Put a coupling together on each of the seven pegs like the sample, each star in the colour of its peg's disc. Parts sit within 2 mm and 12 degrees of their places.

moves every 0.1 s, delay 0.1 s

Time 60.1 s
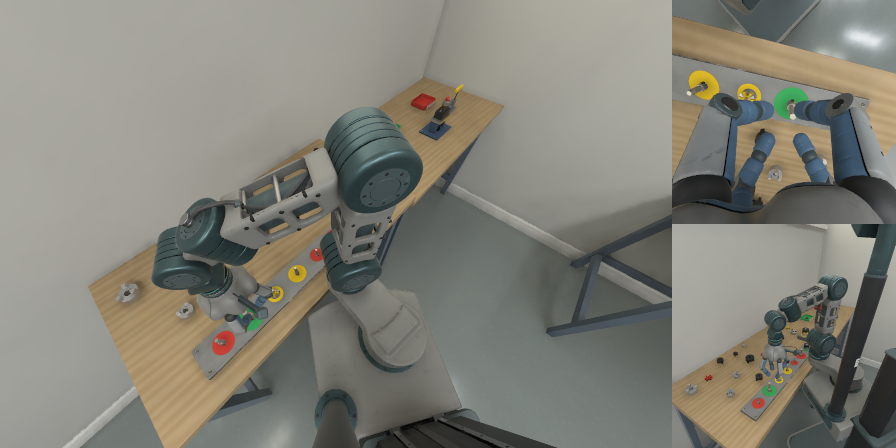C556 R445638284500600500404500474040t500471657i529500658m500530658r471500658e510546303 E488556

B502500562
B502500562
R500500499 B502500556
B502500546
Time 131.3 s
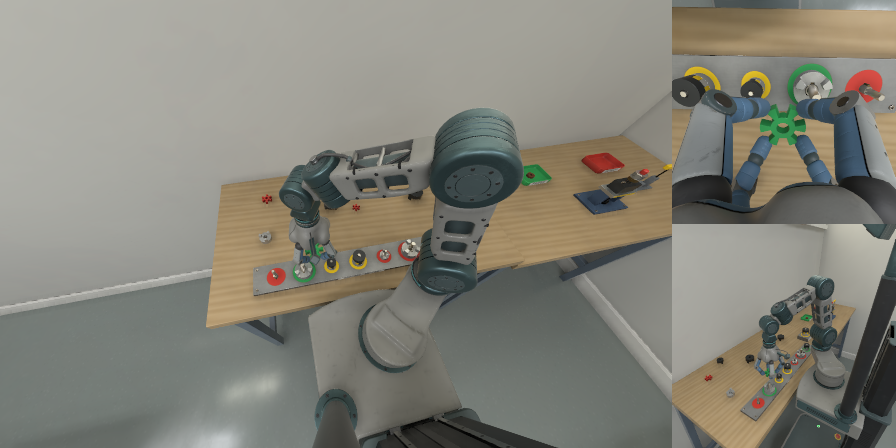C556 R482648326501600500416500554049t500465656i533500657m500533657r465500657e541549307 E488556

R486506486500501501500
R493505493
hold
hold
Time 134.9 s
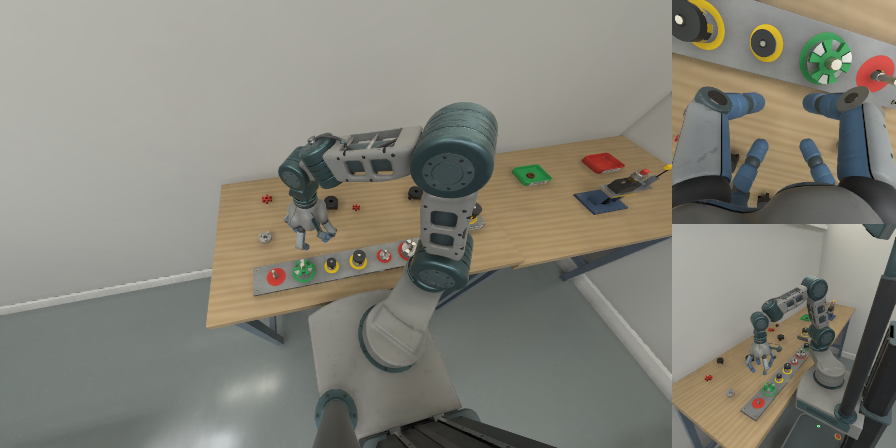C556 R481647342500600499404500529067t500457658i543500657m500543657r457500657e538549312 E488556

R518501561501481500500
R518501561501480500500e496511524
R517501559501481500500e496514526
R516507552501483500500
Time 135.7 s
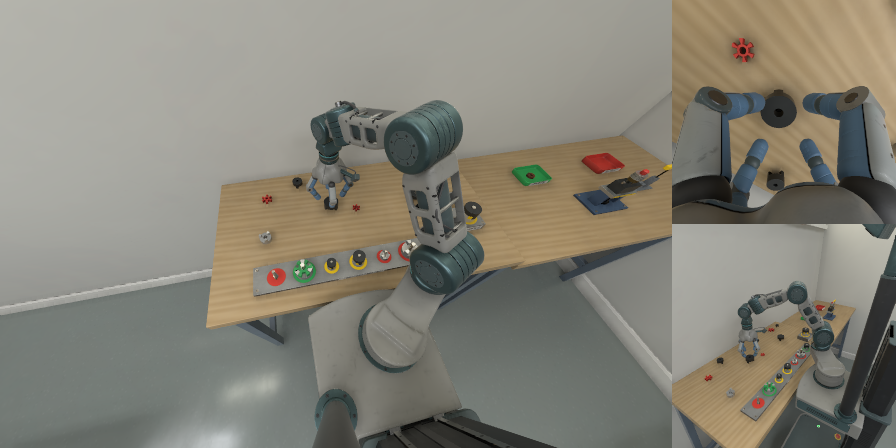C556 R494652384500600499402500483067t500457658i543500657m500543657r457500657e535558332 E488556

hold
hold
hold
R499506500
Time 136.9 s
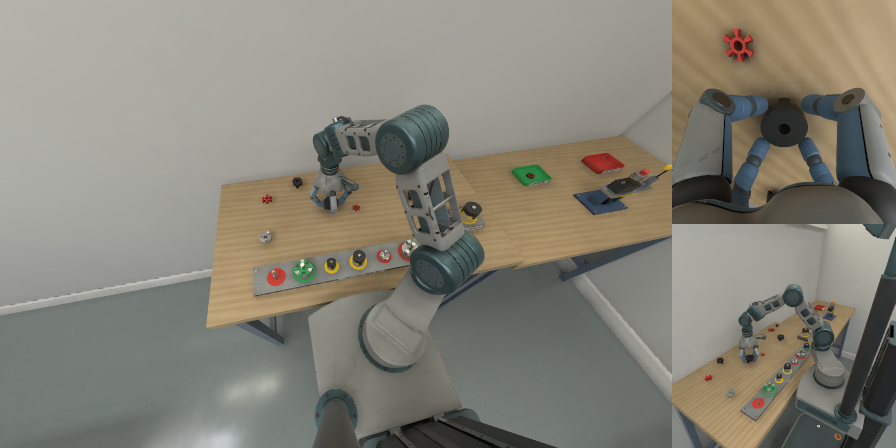C556 R494664385500600500402500482059t500462658i540500658m500540658r460500658e532562336 E488556

Rt500505499i492500498m500492498r508500498
Rt500503500i495500500m500495500r505500500
Rt500501500i499500500m500499500r500500501
Rt500505498i492500497m500492497r507500498
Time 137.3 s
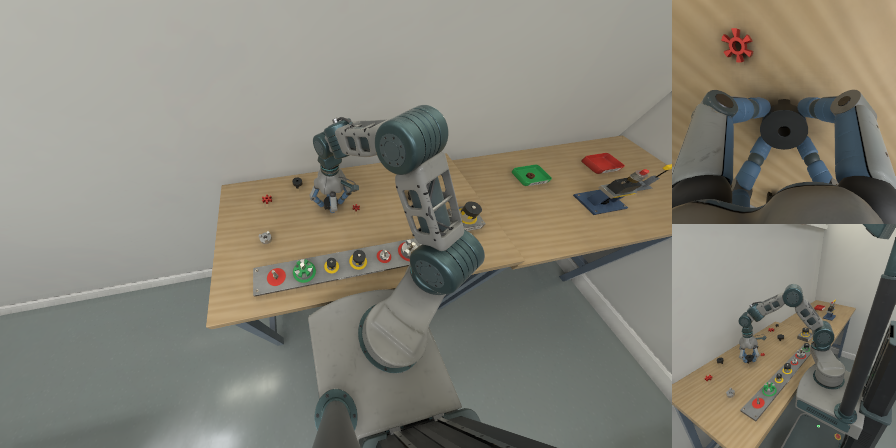C556 R494665385500600500402500481051t500465657i535500657m500535658r465500657e532562336 E488556

Rt500511495i482500493m500482493r517500493
Rt500515494i477500490m500477490r523500490
Ri478500491r521500491
hold
Rr520500492
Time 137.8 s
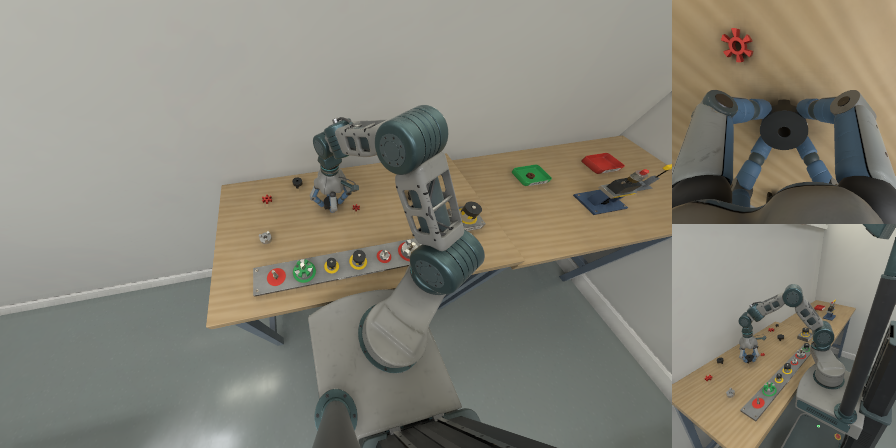C556 R494665385500600500402500481047t500467656i533500656m500533656r467500656e532562336 E488556

hold
R500499500
R500496500
R500491499
R499486495499502500500
R497480488499504500500
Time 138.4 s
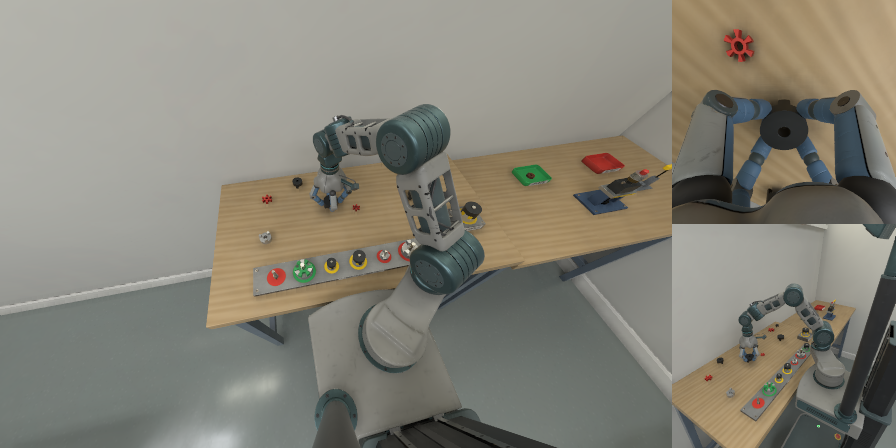C556 R494662385500600500402500482047t500467656i533500656m500533656r467500656e532562335 E488556

R493468478500507500500
R490460467500510500500
R487467456500514500500
R485480449500517499500
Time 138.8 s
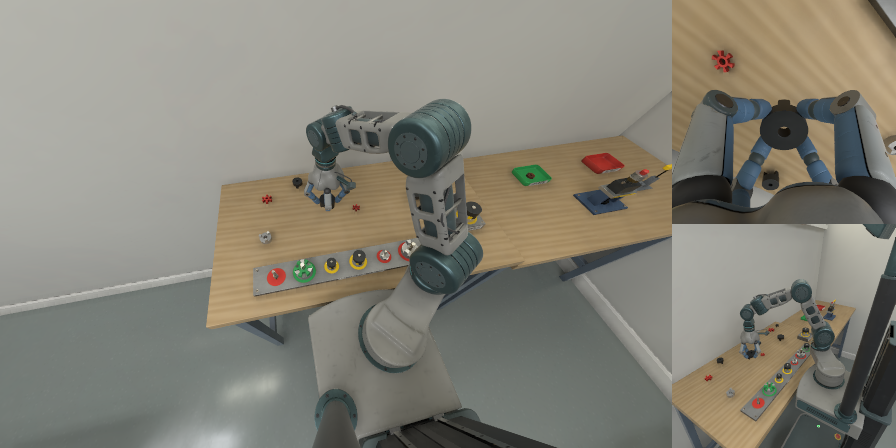C556 R491649374500600500400500494047t500467656i533500656m500533656r467500656e536556327 E488556

R483491445499518499500
R483497444499518500500
R484500444499518500500
R484500444499518500500e503498482
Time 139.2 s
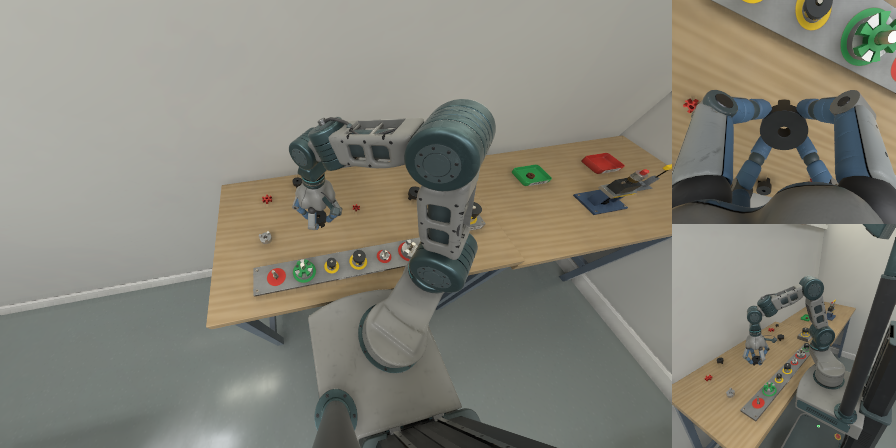C556 R485645354500600501401500517047t500467656i533500656m500533656r467500656e539550316 E488556

R483500444499518500500
R484500446499517500500
R485500452499515500500
R488501461499513500500
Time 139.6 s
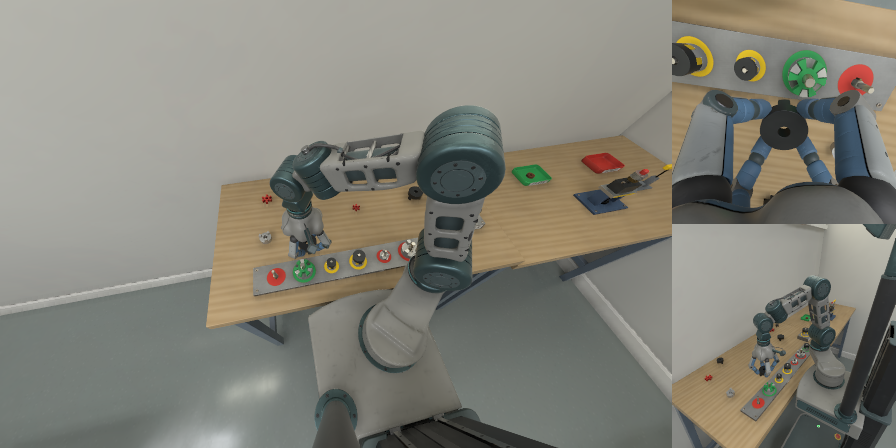C556 R477645328500600501411500545047t500467656i533500656m500533656r467500656e539549309 E488556

R492504472499509501500
R495507483499505501500
R497505492499502500500
hold
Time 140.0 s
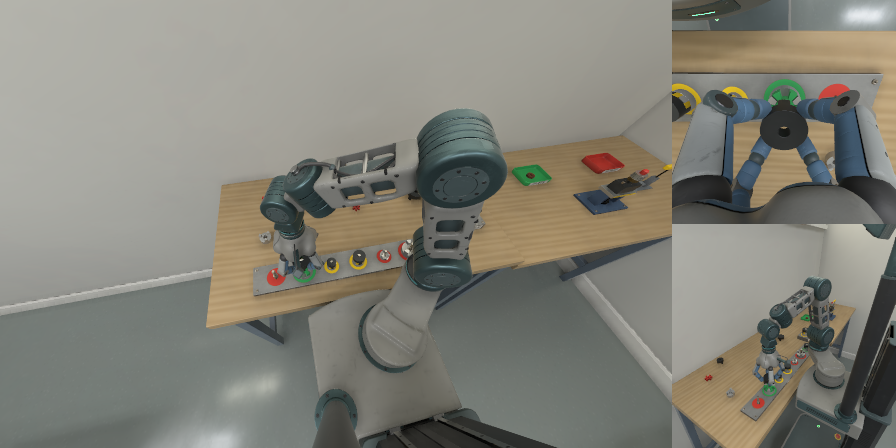C556 R474647317500600500417500555047t500467656i533500656m500533656r467500656e538549307 E488556

hold
hold
R501507501
R501514501
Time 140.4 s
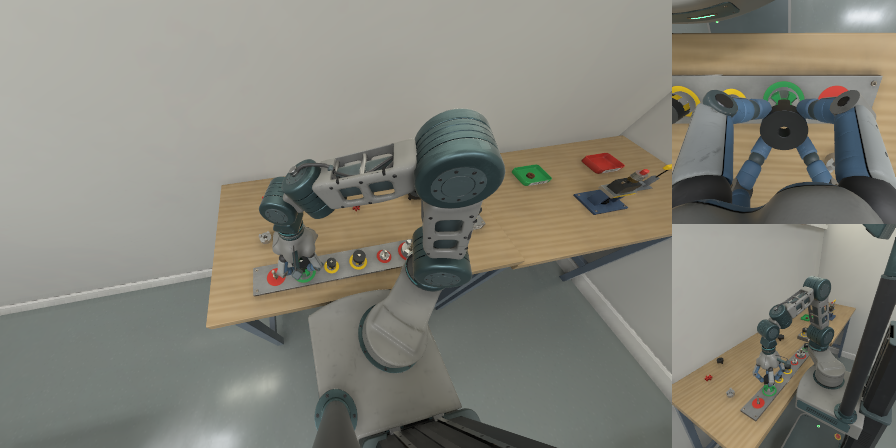C556 R474648317500600500417500555047t500467656i533500656m500533656r467500656e537549307 E488556

R500514500
R500510500
R500508500
R500508500
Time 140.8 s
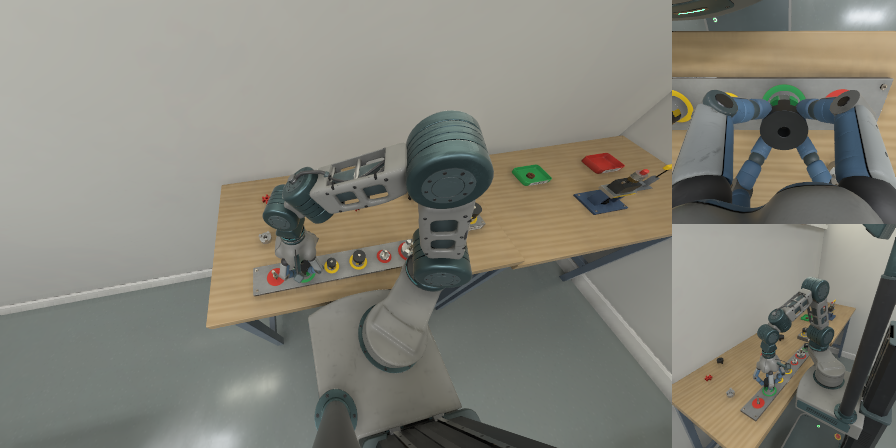C556 R474653317500600500417500555047t500467656i533500656m500533656r467500656e535550307 E488556

R500509500
R500510500
hold
R500502500
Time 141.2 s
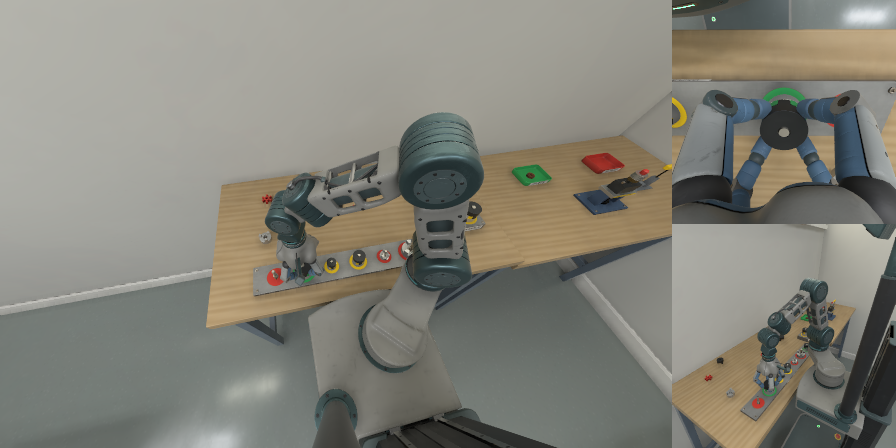C556 R474657317500600500417501555047t500467656i533500656m500533656r467500656e532551308 E488556

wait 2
Rt500510497i484500494m500483494r515500495
R500499500t500503499i494500498m500494498r505500498
Rt500499500i501500500m500501500r499500500
Rt500497500i503500500m500503500r497500500
R500499500t500495500i505500500m500505500r495500500
R500497500t500493500i507500500m500507500r493500500
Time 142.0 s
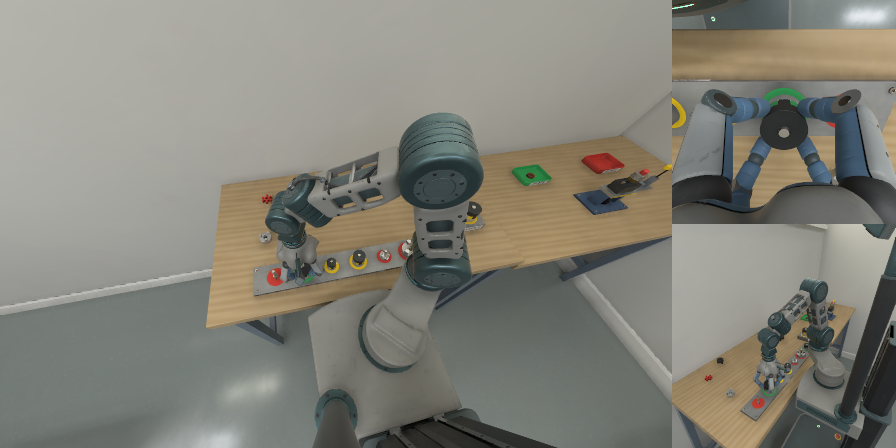C556 R474657317500600500417500555052t500465656i535500657m500535657r465500657e532551308 E488556

R500490500t500495501i505500501
R499484501t500503501i497500501m500497501r503500501
R496481504t500503501i497500501m500497501r503500501
R491482508500499500500t500504500i496500500m500496500r504500500
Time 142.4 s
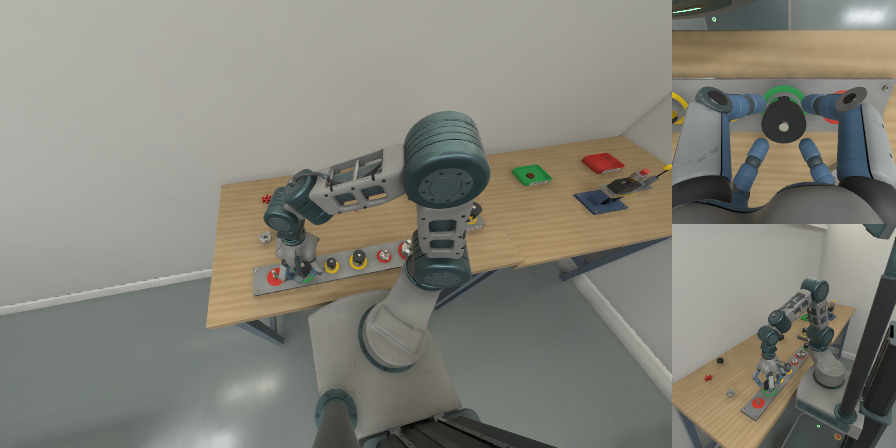C556 R474654317500600500417500555063t500459657i541500657m500541657r459500657e534550308 E488556

R482489516500498500500i497500499m500498499r502500499
R473497523500498500500t500507498i489500497m500490497r510500497
R464501531500498500500t500503499i495500499m500495499r505500499
R458500536501497500500t500508497i488500496m500487496r513500496
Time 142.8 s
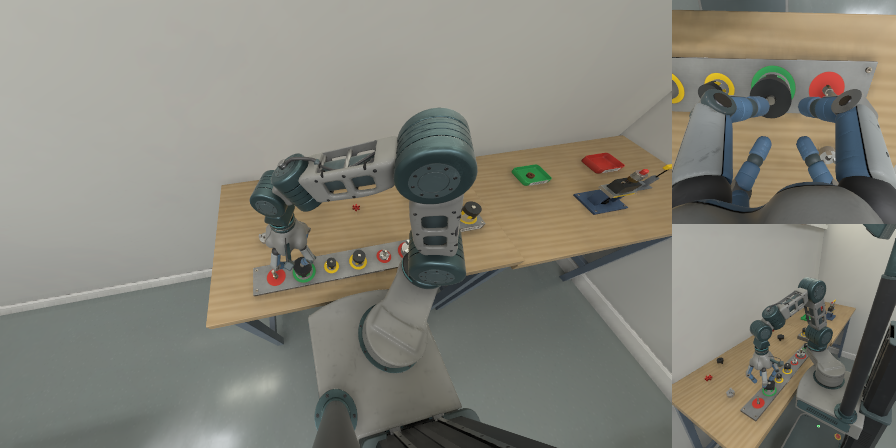C556 R467648324500600499415500553051t500465657i534500657m500535656r465500656e530551311 E488556

R456500538501497500500t500498501i505500502m500504502r496500502e461519519
R456502538500497500500i506500502
R462507534500498501500
R467513527501498501500t500498501
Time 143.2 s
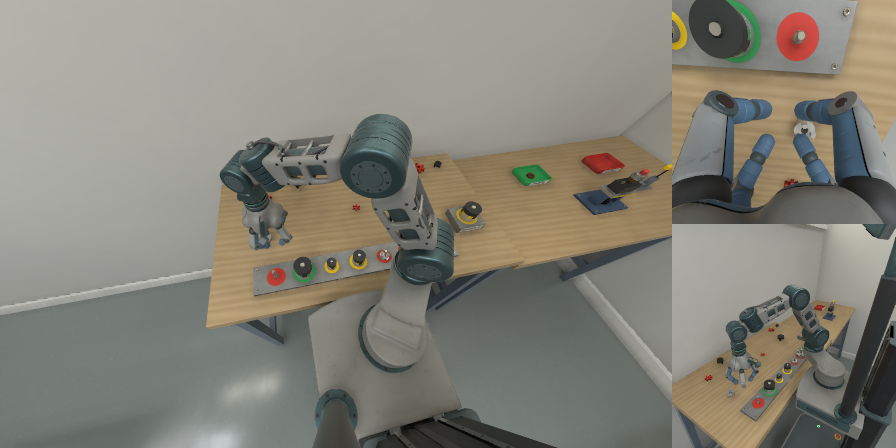C556 R451648337501600499413501550043t500468656i530500656m500530656r470500656e512558320 E488556

R477515518
R487514511501499501500
R495508506
hold
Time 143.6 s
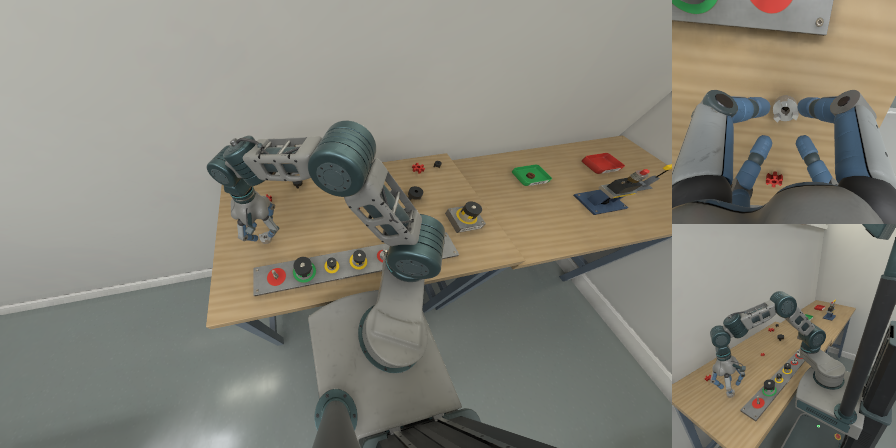C556 R438654348501600499412501548052t500465658i535500657m500535658r465500657e502564325 E488556

hold
R500500499
R500501500
R500507500
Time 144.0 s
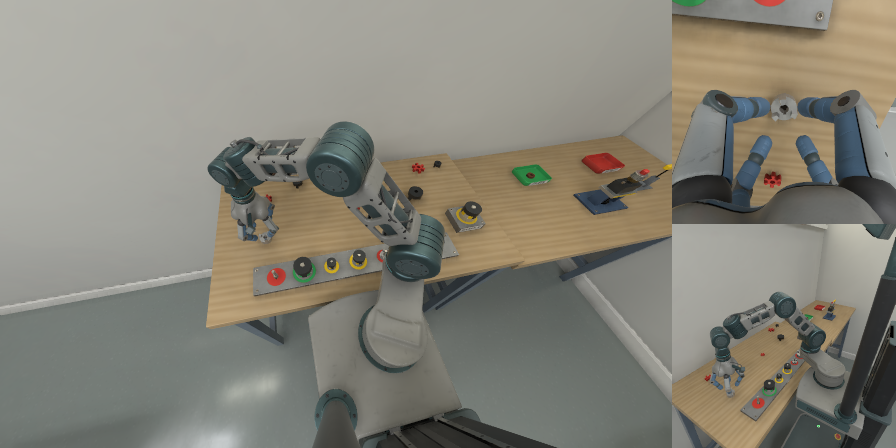C556 R438655349500600500412500548052t500464658i535500657m500535658r465500658e501564325 E488556

R501514499
R500518499500501500500
R500519499
R500517500
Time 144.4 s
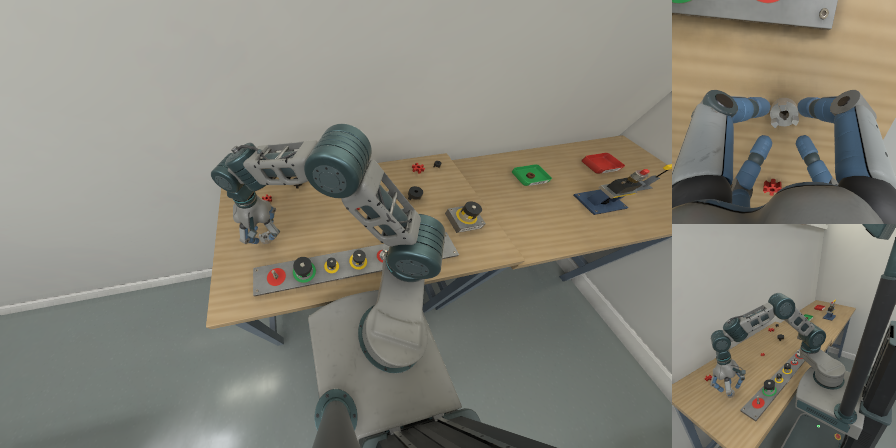C556 R438659348500600500412500548052t500464658i535500657m500535658r465500658e500566326 E488556

R501514500t500505500i495500500m500495500r505500500
R501510500
R500507500t500505500m500495500r505500500
Rt500502500m500498500r502500500
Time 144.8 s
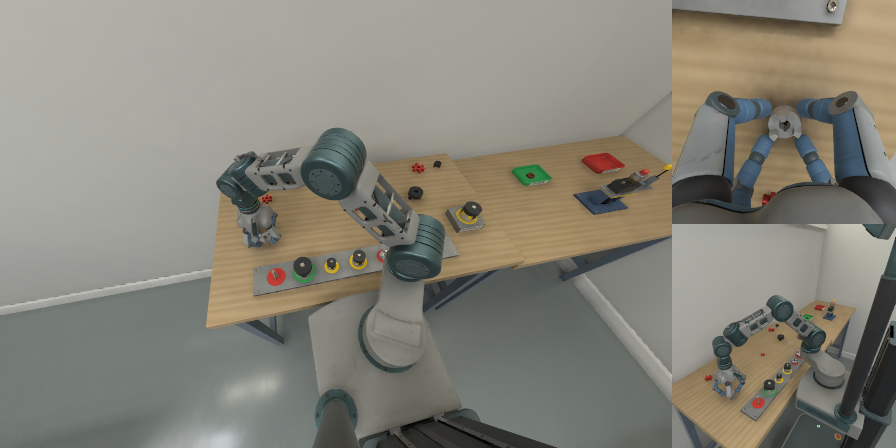C556 R438666348500600500413500548045t500468658i532500657m500532658r468500658e498568326 E488556

Rt500504498i495500498m500494498r506500498
Rt500504500i496500500m500496500r504500500
Rt500502499i497500499m500496499r503500499
Rt500506498i491500497m500491497r509500497
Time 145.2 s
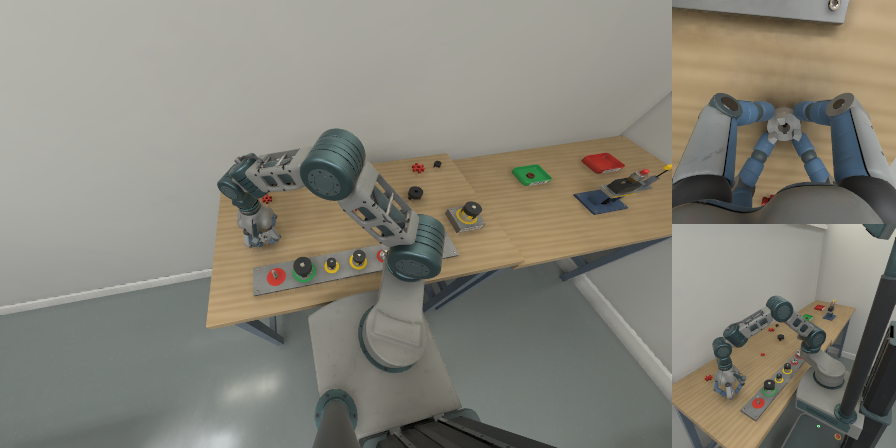C556 R438667348500600500412500548037t500472657i528500657m500528657r472500657e498568326 E488556

Rt500510495i485500493m500484492r515500493
Rt500510496i484500493m500483492r516500493
Rm500484493
hold
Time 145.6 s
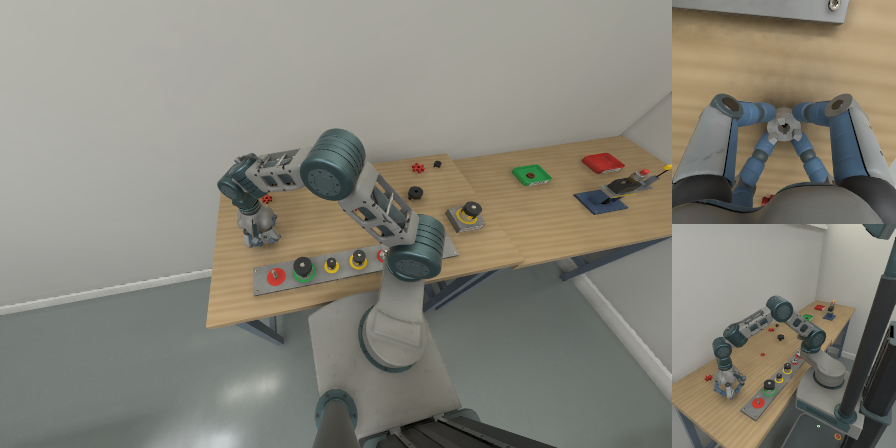C556 R438667348500600500412500548034t500473656i527500656m500526656r474500656e498568326 E488556

Rm500485493
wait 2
R500496500
R500491499
R501486498500496500500
R501480496500491500500
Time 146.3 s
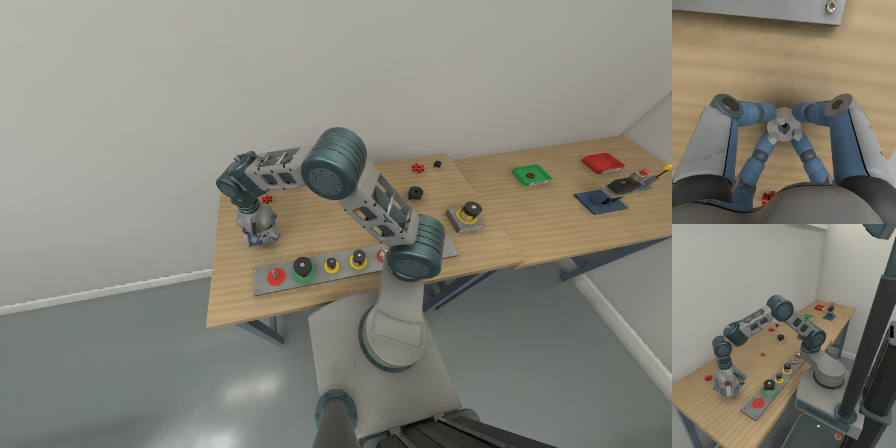C556 R438664348500600500412500548034t500473656i527500656m500526656r474500656e499568326 E488556

R503470493500484500500
R504464490500477500500
R506472487500469499500
R507485484500463499500
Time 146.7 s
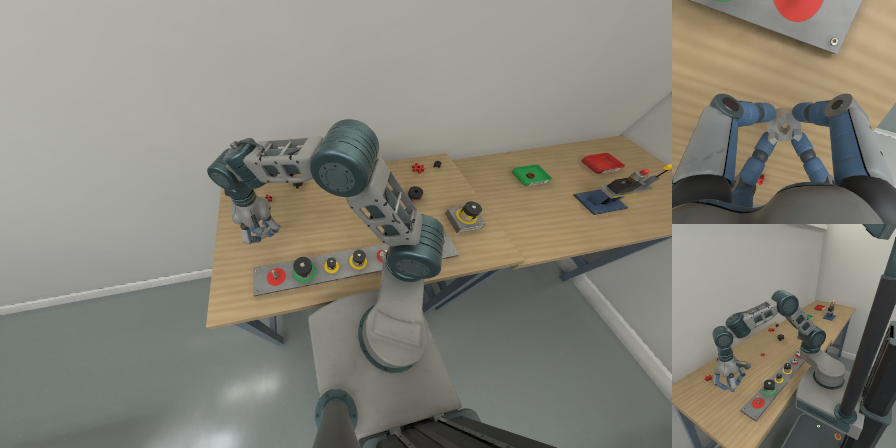C556 R439651345499600500402499522034t500473656i527500656m500526656r474500656e503562324 E488556

R507495483500461500500
R507498483500460500500e509499491
R507500483500460499500e507498492
R507500483500461499500e507496492
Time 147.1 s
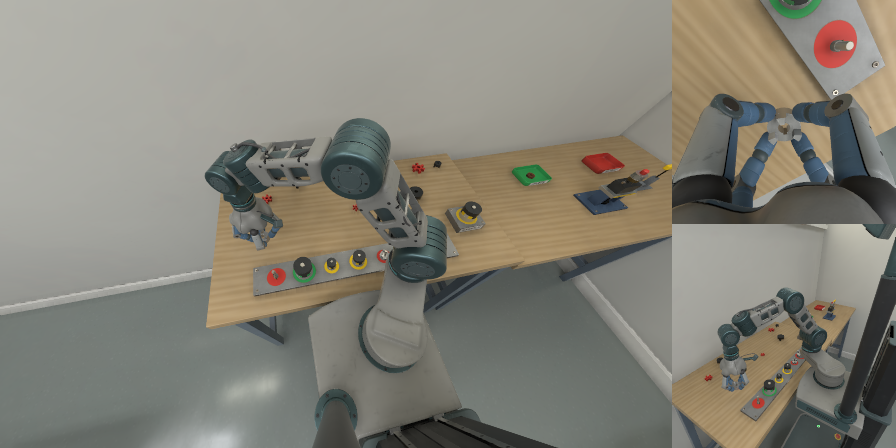C556 R442649338500600500407500464034t500473656i527500656m500526656r474500656e507560320 E488556

R507500483499461500500
R508500483499460500500
R507500483500460500500
R506500483500460500500
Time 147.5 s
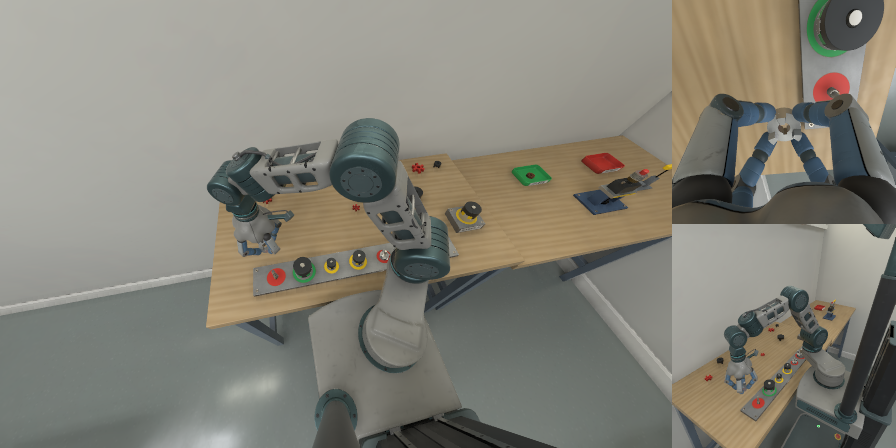C556 R445650330500600500442500418034t500473656i527500656m500526656r474500656e510558317 E488556

R507499483500460500500
R507499483500460500500
R507500482500460500500
R507500482500460500500
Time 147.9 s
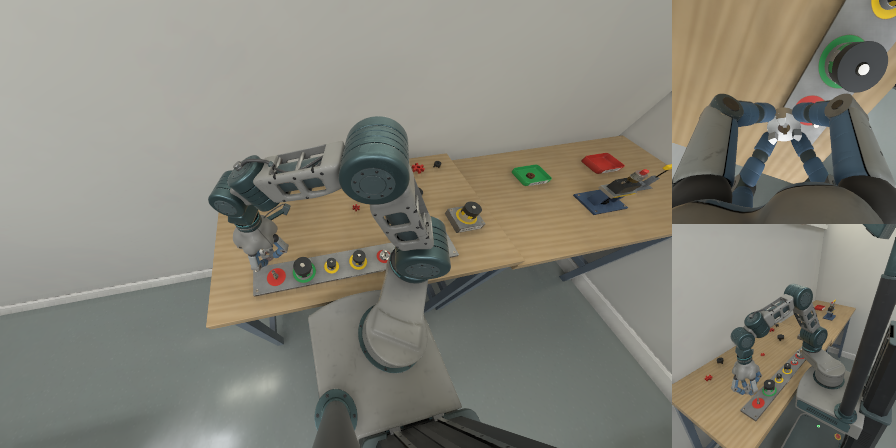C556 R448650323500600500498500400034t500473656i527500656m500526656r474500656e513555314 E488556

R507500483500461500500
R507500484500462500500
R506500486500466499500
R505500488500472500500e505500495
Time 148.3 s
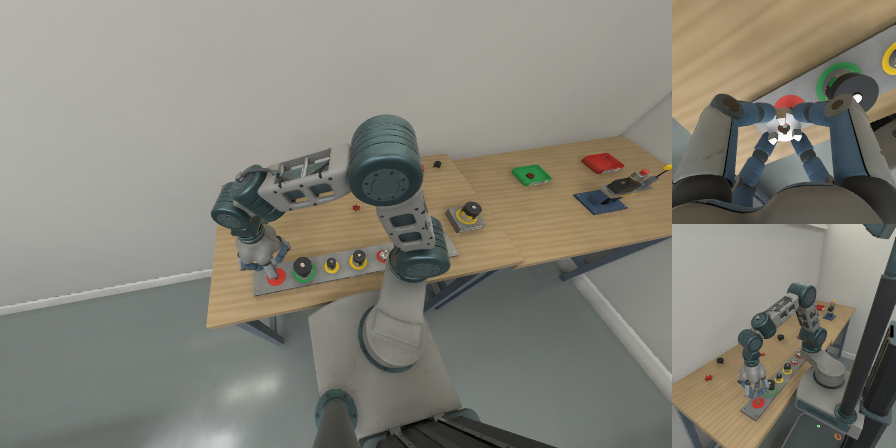C556 R451650316500600500552500415034t500473656i527500656m500526656r474500656e516553311 E488556

R504503492500480500500
R503506495500488500500
R501505498
R500502499499498500500
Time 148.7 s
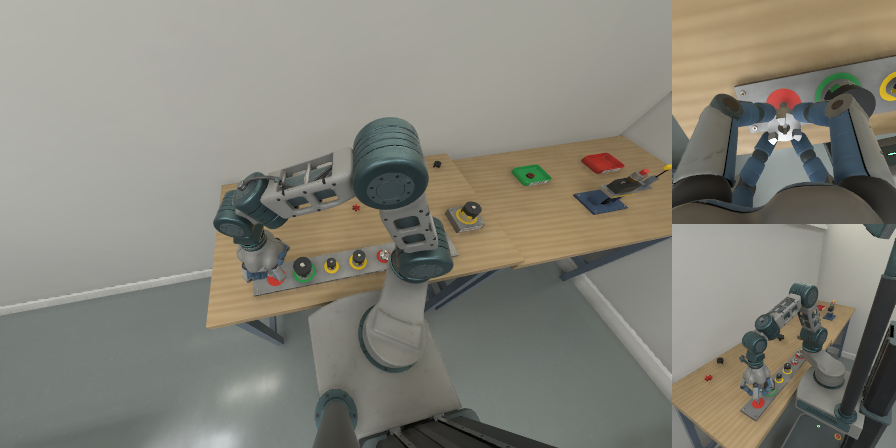C556 R452651313500600500572500430034t500473656i527500656m500526656r474500656e517553310 E488556

hold
hold
R500508500
R500517500501500500500
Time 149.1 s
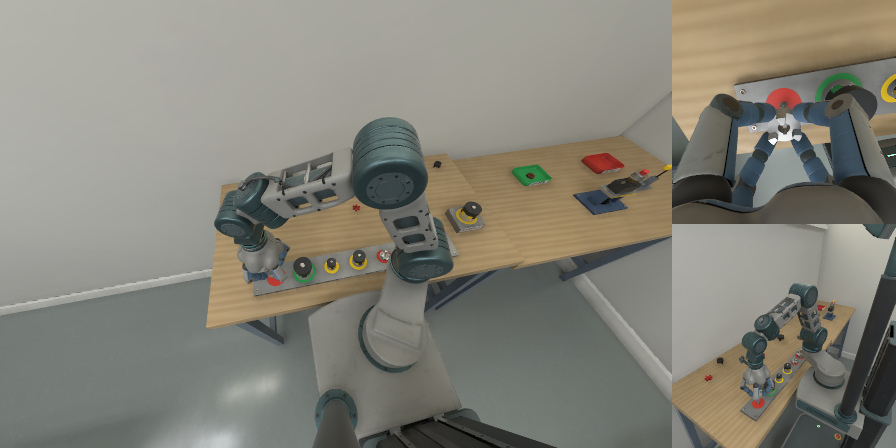C556 R452652313500600500573500432034t500473656i527500656m500526656r474500656e517553310 E488556

R500519500
R500516500
R500512500
R500508500
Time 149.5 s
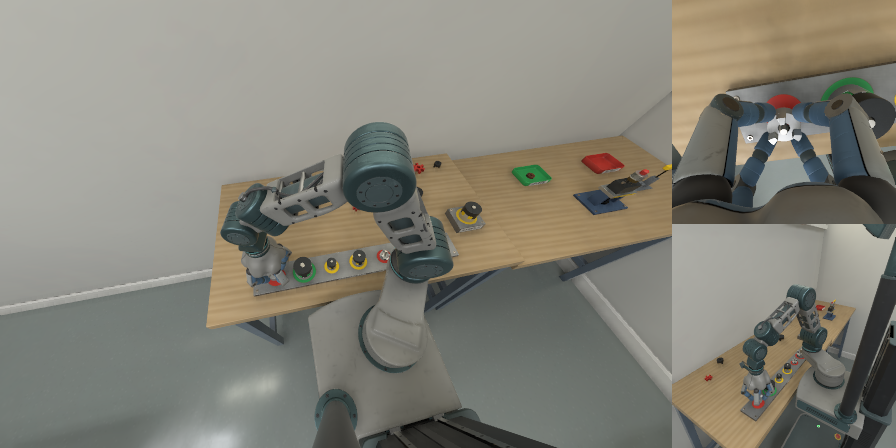C556 R453659313500600500573500432034t500473656i527500656m500526656r474500656e514555310 E488556

R500506500
R500506500
R500507500
R500508500
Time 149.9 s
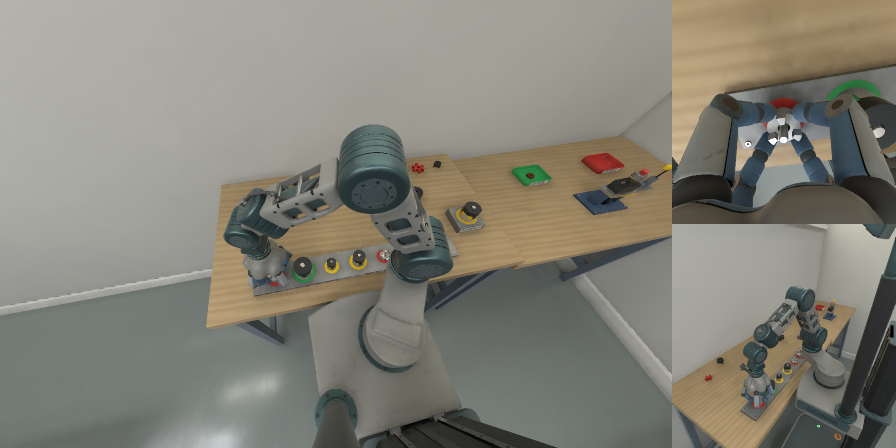C556 R452662313500600500573500432034t500473656i527500656m500526656r474500656e512556310 E488556

hold
hold
hold
Rt500507497i488500495m501489495r511500495
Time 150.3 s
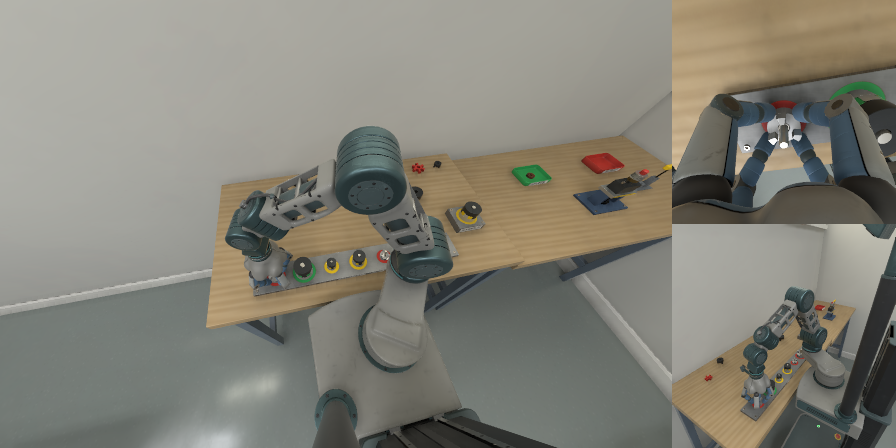C556 R452664313500600500573500432035t500473656i527500656m500527656r474500656e511557310 E488556

Rt500502499i496500498m500496498r504500498
R500499500t500499500i501500500m500501500r499500500
Rt500497500i503500500m500503500r497500500
R500499500t500495500i505500500m500504500r496500500
R500497500
R500490501m500504500r496500500
R499482504500502500500t500498501i502500501m500503501r496500501
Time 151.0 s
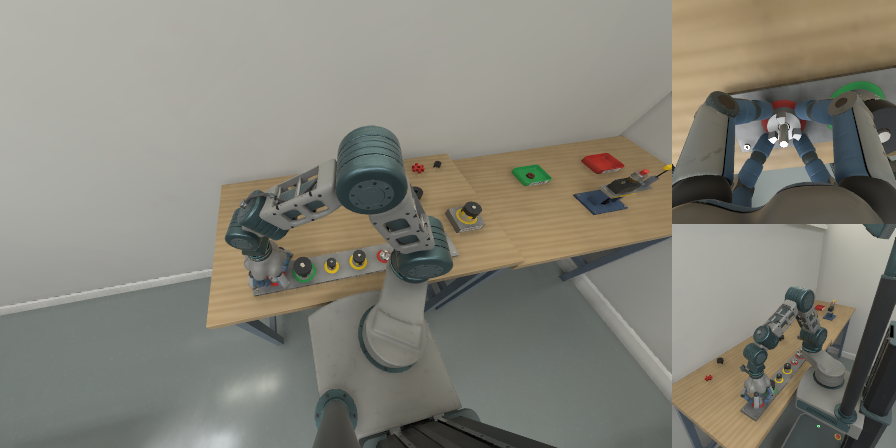C556 R452663313500600500573500432043t500468656i532500656m500531656r470500656e511556310 E488556

R497471513500507500500t500498501i502500501m500503501
R493465524500513500500i502500501
R490473538500519499500r498500500
R487486549500524499500t500499500m500501500
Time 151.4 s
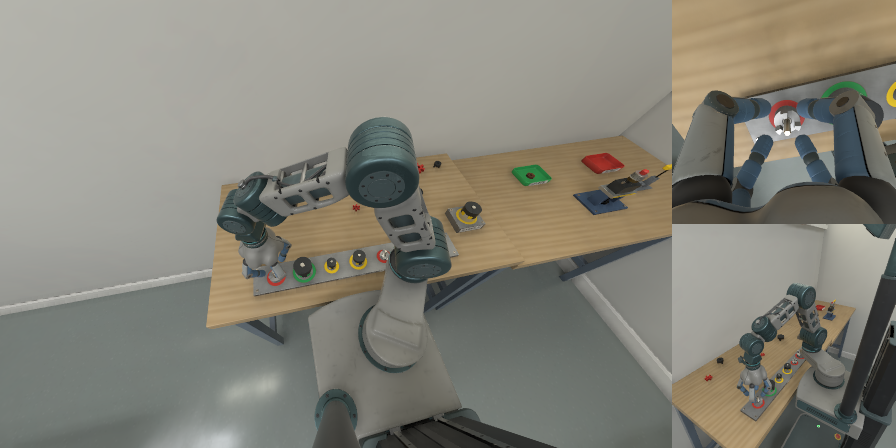C556 R451652318499600500566501425049t500466657i534500657m500534657r466500657e515554312 E488556

R485495556500528500500i501500500r499500500e486513520
R484499559500530500500
R485500560500531500500
R483501560500531500500
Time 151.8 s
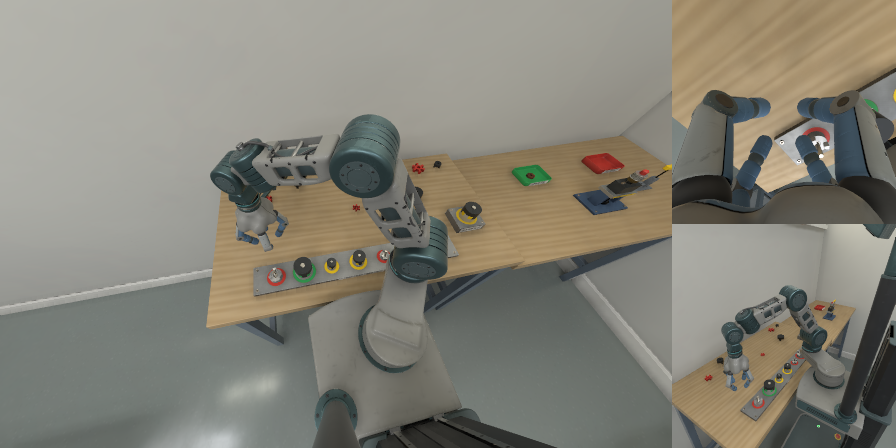C556 R445648341500600500532500405050t500465657i535500657m500535657r465500657e509559321 E488556

R484501560501531500500
R484500560501531501500
R483500560501531501500
R484502558501530500500
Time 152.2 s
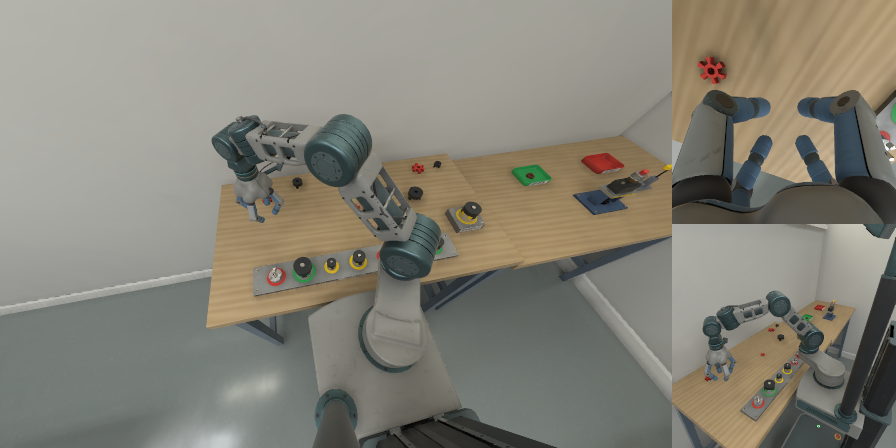C556 R439648363501600499492499400051t500465657i535500657m500535657r465500657e499566333 E488556

R486507551501526500500
R488513542501521500500
R492515529501515501500
R495514517501509501500
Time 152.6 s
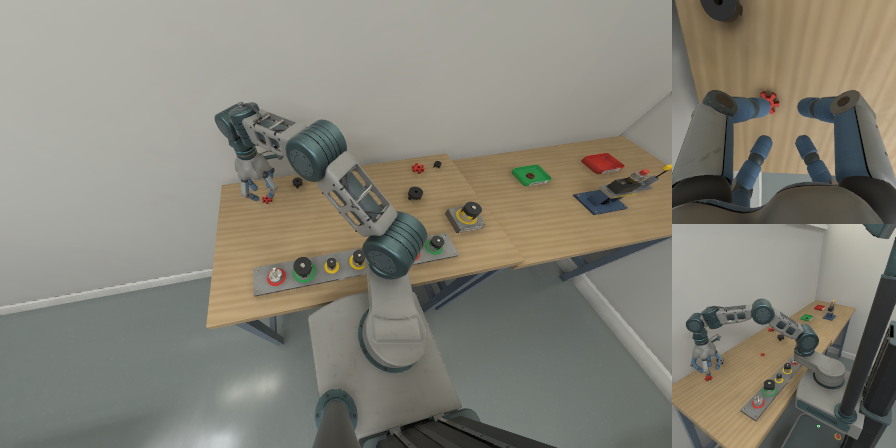C556 R432651389501600499449500414051t500465657i535500657m500535657r465500657e488576345 E488556

R497508507501504501500
hold
hold
R501499500
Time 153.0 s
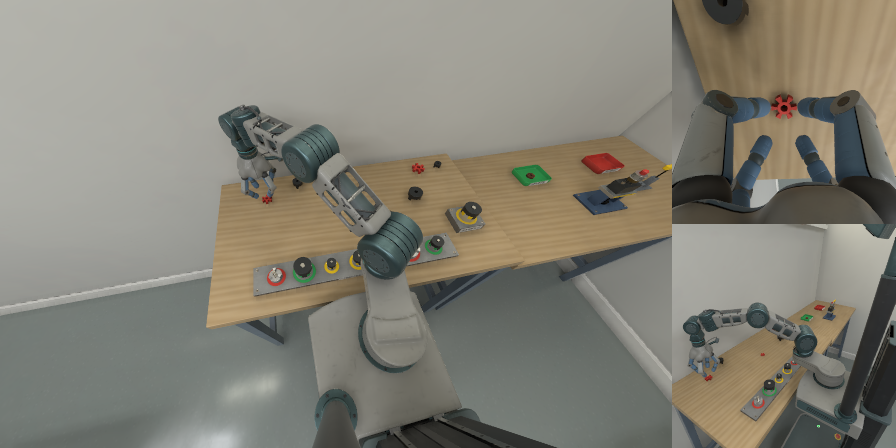C556 R431655393500600500442500419051t500465657i535500657m500535657r465500657e486579348 E488556

hold
R500500500
R500504500
R500511500
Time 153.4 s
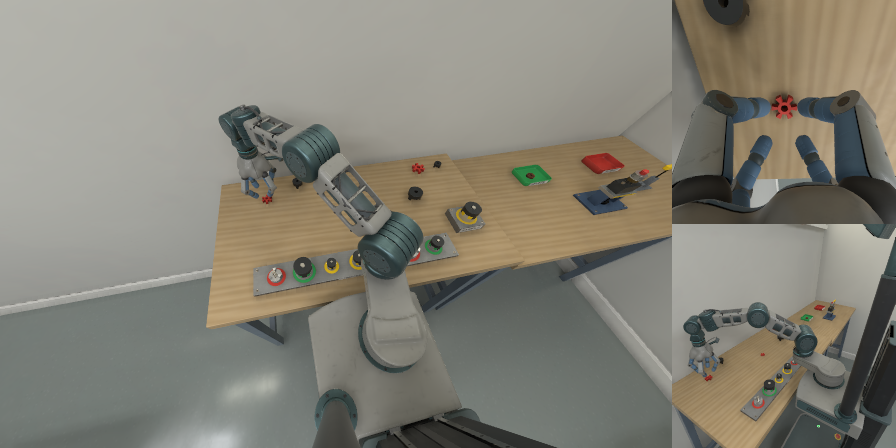C556 R431655393500600500442500419051t500465657i535500657m500535657r465500657e486579348 E488556

R501517500e499509503
R501521499e499510503
R500520500e499508502
R500516500e499507502
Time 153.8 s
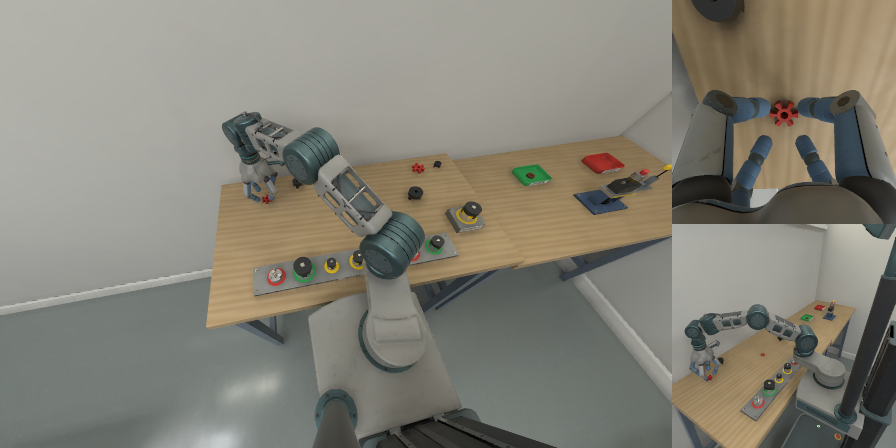C556 R431661393500600500442500419051t500465657i535500657m500535657r465500657e486582348 E488556

R500512500t500505500i495500500m500495500r504500500
R501509500
R501505500t500505500i495500500m500495500r504500500
R500502500t500504500i496500500m500496500r504500500
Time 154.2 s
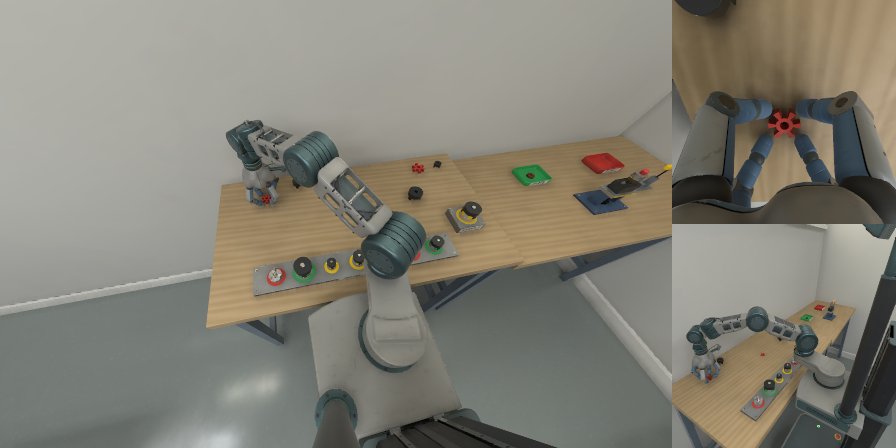C556 R431667393500600500442500419046t500468657i533500657m500533657r467500657e485584349 E488556

Rt500504500i495500500m500496500r504500500
Rr504500500
Rt500502499i496500499m500495499r503500499
Rt500506497i492500496m500490496r508500496
Rt500508496i487500494m500486493r512500494
